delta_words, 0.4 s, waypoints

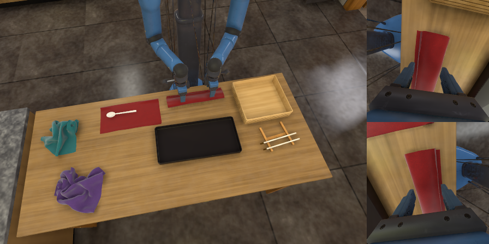R -32 1064 703, 0 100 0, -18 0 98, 65. L 144 1065 738, 0 100 0, 18 0 -98, 65. Base. Camera 1121, -2 90 44, 100 2 0

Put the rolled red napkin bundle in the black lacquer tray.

R right 36 down 24 near 11 tipaway 0 L left 12 down 24 near 19 tipaway 0 B500500500
